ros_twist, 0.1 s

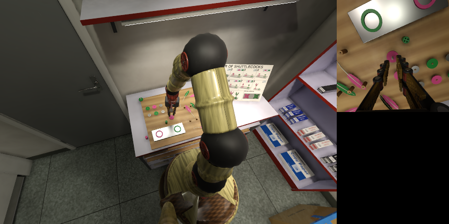R 498 -34 71, 0 0 -100, 41 91 0, 19. Camera 42 167 902, 49 -19 -85, -35 -94 0

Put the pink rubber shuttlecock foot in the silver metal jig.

twist: {linear: {x: 0.004, y: -0.002, z: -0.004}, angular: {x: 0.00, y: 0.00, z: 0.00}}
gripper: {position: 0.019}
